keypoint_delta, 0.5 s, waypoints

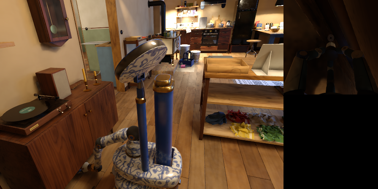R -716 1278 1167, -94 20 27, 15 -48 87, 33, tips 0 -24 146, 20 12 145, -23 12 147. Base. Camera 1332, -2 42 91, 100 6 0

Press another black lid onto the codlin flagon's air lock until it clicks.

R500500500502493513498507487t500516493i482488490m521489490 B506500500
